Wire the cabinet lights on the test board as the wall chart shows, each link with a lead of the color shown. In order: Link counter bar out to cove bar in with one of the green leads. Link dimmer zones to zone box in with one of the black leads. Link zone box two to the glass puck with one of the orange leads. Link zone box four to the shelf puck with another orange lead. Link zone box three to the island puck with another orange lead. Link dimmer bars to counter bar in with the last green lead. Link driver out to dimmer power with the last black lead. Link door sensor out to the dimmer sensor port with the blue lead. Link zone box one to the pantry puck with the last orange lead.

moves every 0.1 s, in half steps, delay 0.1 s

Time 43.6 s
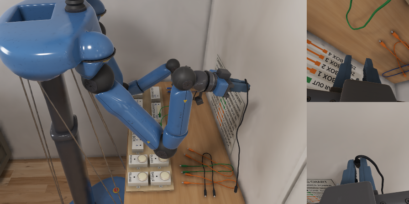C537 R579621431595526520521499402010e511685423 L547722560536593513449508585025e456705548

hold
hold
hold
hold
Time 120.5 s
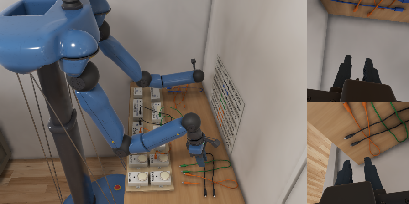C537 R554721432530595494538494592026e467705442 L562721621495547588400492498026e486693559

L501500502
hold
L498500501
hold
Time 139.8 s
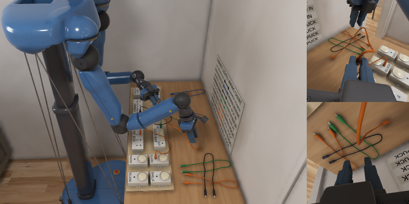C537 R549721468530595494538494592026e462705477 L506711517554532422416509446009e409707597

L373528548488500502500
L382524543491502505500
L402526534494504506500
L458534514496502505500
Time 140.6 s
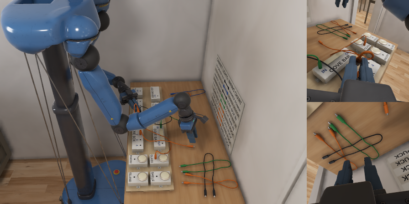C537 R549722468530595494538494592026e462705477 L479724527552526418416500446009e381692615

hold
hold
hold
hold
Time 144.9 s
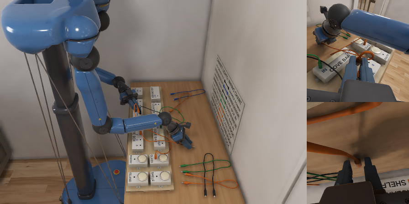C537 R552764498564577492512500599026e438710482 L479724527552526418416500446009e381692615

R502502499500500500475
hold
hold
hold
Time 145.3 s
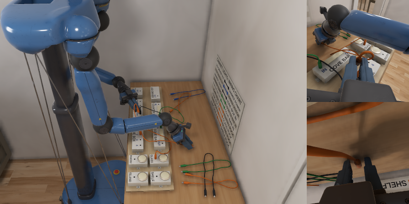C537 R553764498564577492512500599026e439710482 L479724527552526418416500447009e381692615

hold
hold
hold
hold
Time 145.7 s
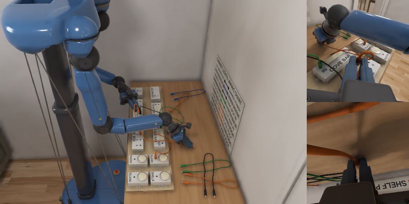C537 R553764498564577492512500599011e439710482 L479724527552526418416500447009e381692615

R501486502510512497500 L503488501
R502468503522522495500 L504474503
R502452508534532490500 L506464503
R502440508542540488500 L513456507499498498500
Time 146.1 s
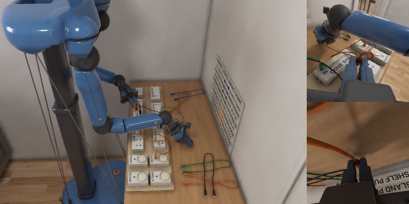C537 R553760499565576493524488596011e438710482 L479720528552526418415500447009e380692614

R503434510546544488500 L526454510501494497500
R506434510551544488500 L537454514501492497500
R507434512551542490500 L548458517503490498500
R506434510551542490500 L555466520505490497500
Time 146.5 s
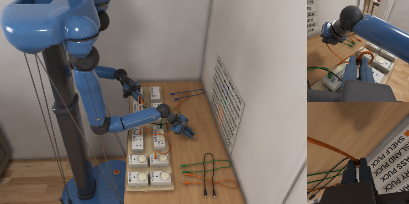C537 R554745501570571498550453573011e436710481 L486710530556526421418502443009e379693609

R506436510552542491500 L557474521505488497500
R506436510553542493500 L559480524506486499500
R505438509553540493500 L558484527509486500500
R502440508554540495500 L559486529510486501500
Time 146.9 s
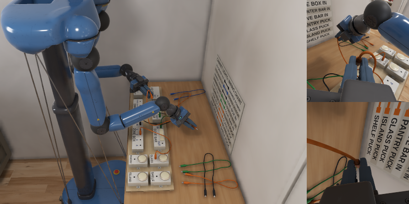C537 R555733503574567502563430535011e436710481 L497705535562528427423505436009e385698600

R501442506555540497500 L560490531508484502500
R503446505555538497500 L560494533506484503500
R503450505556538498500 L558496534507484505500
R502452503557538500500 L558498534508484507500
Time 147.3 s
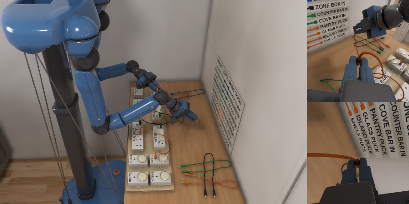C537 R555719505578563507563425478011e437710481 L512703542570534437431508428009e394703594

R504456503556536501500 L558500534507484508500
R503460501557536503500 L557502537508484510500
R503464498557538505500 L559502536509482511500
R503470496557538507500 L560502533507480512500
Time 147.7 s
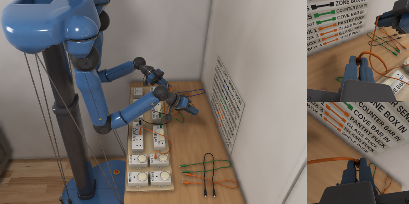C537 R556709505579560512550447432010e439710482 L525703550574542448440508420009e406707590

R503476496555536508500 L558504530505480518500
R503482494553536509500 L554504527504480520500
R503490494549534510500 L540504519504482520500
R502494495542528509500 L524502510503484519500
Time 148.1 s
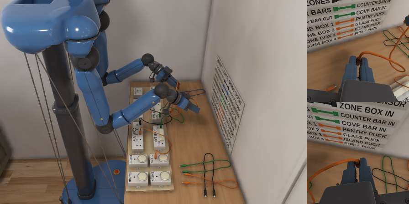C537 R557704504579560514529484406010e442709482 L537704557575554461452504412009e422710588

R501496497524516505500 L509500504502490512500
L500498500500498504500
hold
hold
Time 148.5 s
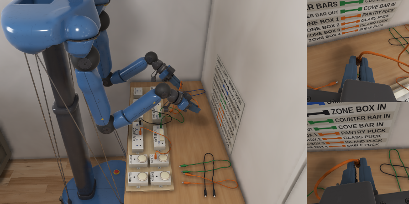C537 R557704503578560515520499402010e443709482 L540704557572560466457502410009e429710587

R500500500500500500500
hold
L502500499
L502500499
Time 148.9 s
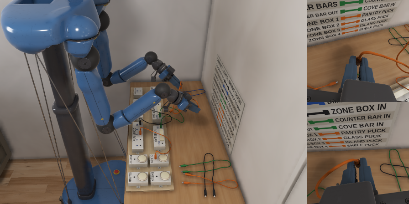C537 R557704503578560515520499402010e443709482 L539704558572560466456502410009e429710587

hold
hold
B499498500
B498492500
B495485500
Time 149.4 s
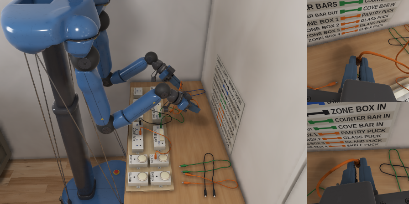C537 R557704503578560515520499402010e443709482 L539704557572560466456501410009e429710587

B492477500
B490470500
B488464500
B487460500
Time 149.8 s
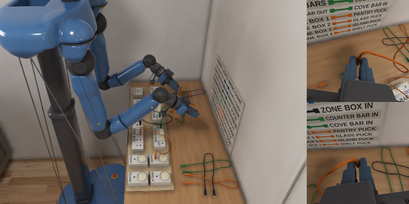C537 R554704492578560515520499402010e440709472 L536704546572560466456501410009e426710577

B486456500
B485454501
B484454501
B484454500
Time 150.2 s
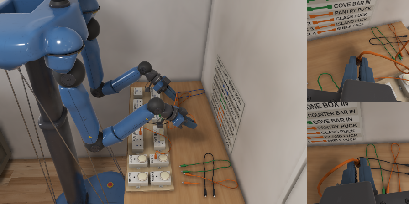C537 R548704472578560515520499402010e435709453 L531704526573560466457501410009e421710558

B485455500
B486458500
B487463500
B489469500
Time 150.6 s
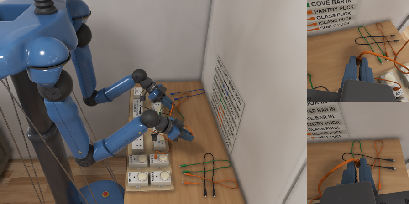C537 R542704451578560515520499402010e429709433 L525704506573560466457502410009e415710538

B492475500
B494482500
B497490501
hold
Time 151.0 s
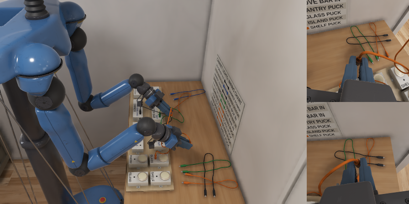C537 R539704441578560516520499402010e426709421 L522704495573560466457502410009e411710526

hold
hold
hold
hold
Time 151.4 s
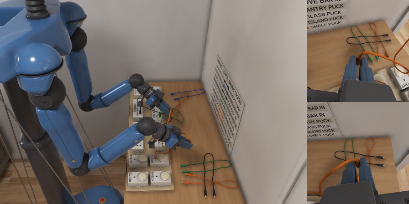C537 R540704442578560515520499402010e426709420 L522704496573560466457501410009e411710526

hold
hold
hold
hold
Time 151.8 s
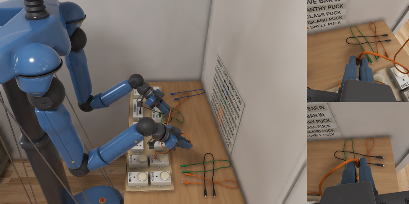C537 R539704441578560516520499402010e426709420 L522704496573560466457502410009e411710526

hold
R497524499 L496526500501498502500
R490550499499502503500 L489552497502496503500
R474570498500502504500 L469572494502496503500
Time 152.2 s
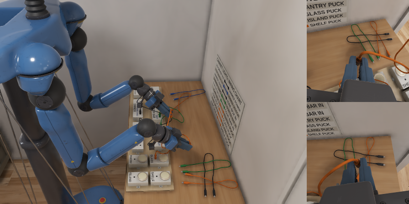C537 R539708442578561515520499402010e424709420 L521708496572561467458502409009e410710526

R453582498 L446582493500498504500
R433582498 L424580492
R419574499 L411572488500502500500
R411568497499498503500 L404566487500504500500
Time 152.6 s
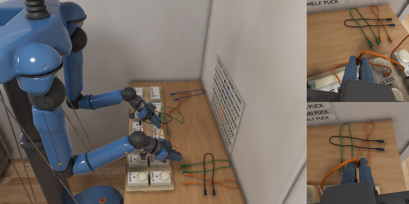C537 R528725441577562515519499402010e410710417 L509726494571563468459501409009e394708529

R411566497 L405564489501506502500
R421566498501498502500 L413564491500506504500
R435566497502496503500 L425564493499506503500
R453554498 L450556496499506503500
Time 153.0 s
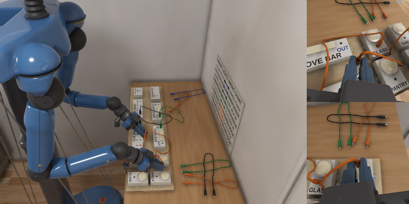C537 R511738441576563516520500402010e389706412 L490738492569564466456501410009e374702538

R471542498 L470542499
R488524500 L486524499
hold
R500500500498500501500
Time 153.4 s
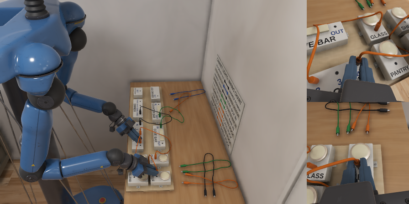C537 R504748440575564517522501402010e383704410 L482748491568564464453500411009e369699542

hold
hold
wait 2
L501498502
R499498503
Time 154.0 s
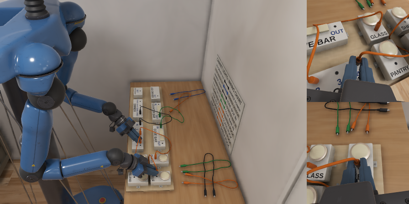C537 R504748440575564516522500402010e383704409 L482748491568564464453500411009e369699542

hold
R500500500
hold
hold
R499506498 L499506503
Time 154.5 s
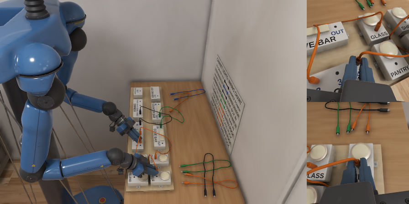C537 R504748441575564516522500402010e383704409 L482748492568564464453500412009e369699542

R499512498 L499514503
R500514500 L500516500
R500514500 L500514500
R497514499501500502500 L498514501501500502500
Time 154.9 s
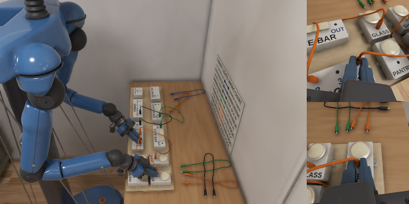C537 R504750440575564516522500402010e383704409 L482750492568564464453500411009e369699541

R496518497500500504500 L496518505
R495526496 L496524505502500503500
R494528497498500505500 L496528505503500505500
R494526497 L496526505504500507500
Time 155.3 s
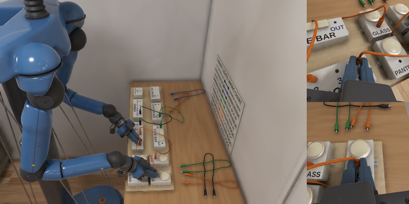C537 R504752441575563517522501402011e383704410 L482752492568563464453500412009e369699541

hold
hold
R499508498497500504500 L499508503502500503500
R502500499 L502500499501500502500
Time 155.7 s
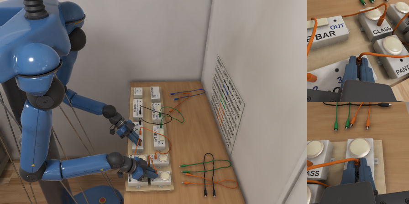C537 R503753441575564517522501402011e383704410 L482753492568564464453500412009e369699541

R502498499498500501500 L502498499
hold
hold
hold
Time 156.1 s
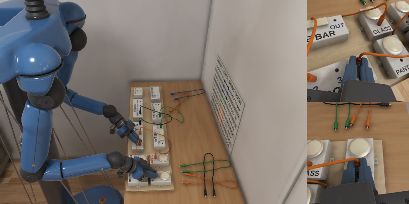C537 R503753441575564517522500402011e383704410 L482753492567565464453500412009e369699541

hold
R502498499500502500510 L502498499502498499510
R502498499500502500509
L503498501499500498500
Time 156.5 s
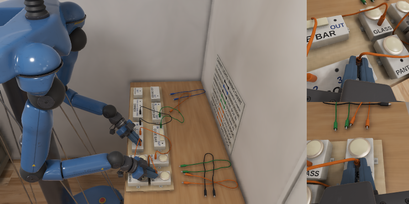C537 R503753441574565517521500402011e383704409 L482753492568565465454500411009e370699542

hold
R500500500
hold
R485494497 L485494506
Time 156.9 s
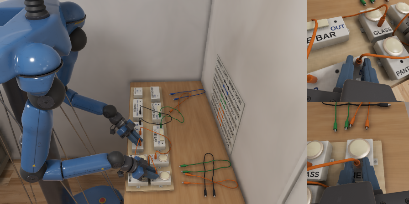C537 R504752440575564516521500402020e383704409 L483753492568564465454500411019e370699541

R461482492500498500500 L464482518501502502500
R449464490491494500500 L455466525495496507500
R451448490479488500500 L456450524482486512500
R470442496463480500500 L475444521470474521500
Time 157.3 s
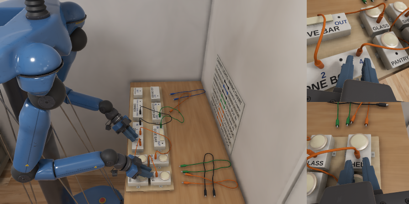C537 R496747439574565515524495403020e377701407 L475747496566566464456495410019e363695542

R497442502447472500500 L501442518463464528500
R524444510438470500506 L524442526457456530506
R542450518435472502500 L541444541458450528500
R552454524433478503500 L554446559463448523500
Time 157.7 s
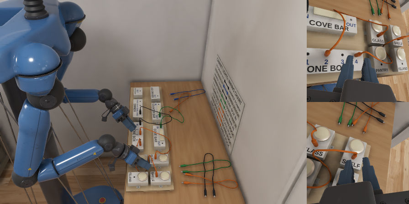C537 R496734440572569503543459420021e380702402 L476734502564568464488462408019e358694532

R559458529430484507500 L562448578467448518500
R560464531430492509500 L571446582468450516500
R559470531430498514500 L580444574469458515500
R553478530433504519500 L587440550467468518500
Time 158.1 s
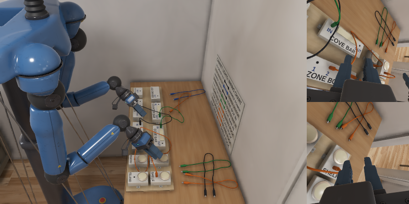C537 R507726445570568478552430451026e405709411 L488723516567568470524442422025e373702519

R547484527434508521500 L593436515462480526500
R538490520434510521500 L588438490467480532500
R528492514435510523500 L579446481482470537500
R517494506439510522500 L558458484494460535500
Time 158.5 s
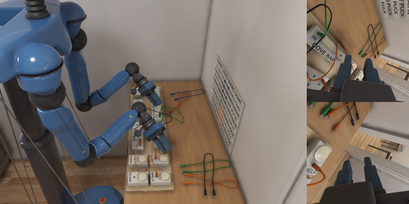C537 R518722451557554438564424492026e427708431 L510708521558574466554434448025e407710525

R508496502445508521500 L531472494504456528500
R501498502463506516500 L513486502507464517500
R498498501483502507500 L504494503504482507500
R498498501497500502500
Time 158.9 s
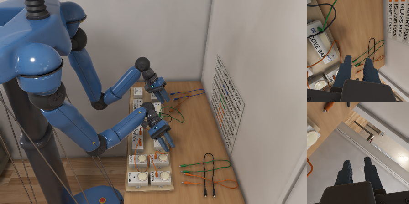C537 R520722452547536419574434513026e437704442 L517704520551584481576446465025e428708527

R500500500
hold
hold
hold
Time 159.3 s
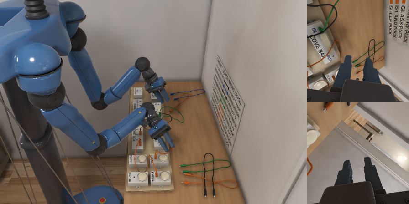C537 R520721452546535419574435514026e437703442 L517703520551584483577446466025e428708527

R499500498
R499500498
hold
R500500500
hold
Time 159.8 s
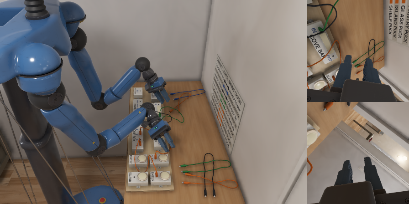C537 R520722452546535419574434514026e437704442 L517703520551584483577446466025e428708527

B500501500
B502505501
B505513504
B508523506
B511532508
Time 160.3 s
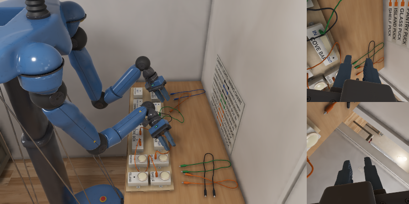C537 R521722456547536419574434514026e438704445 L517703524551584484578446467025e429708530

B514539510
B516546512
B518553514
B520557515
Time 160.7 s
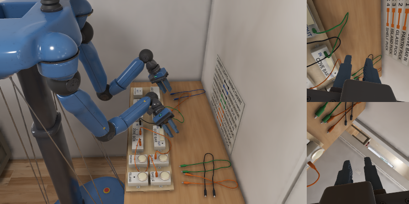C537 R527722480550535421574434517026e444704463 L521703548552584485579446469025e432708548

B521560516
B521563517
B521564517
B521562516
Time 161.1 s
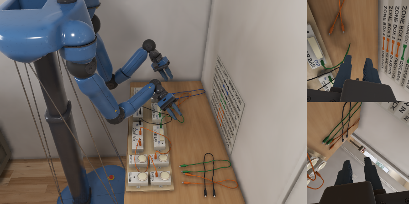C537 R535722514554536423573434521026e452704493 L525703582552584488580446473025e436708577

B521560516
B520557515
B518552513
B515545512
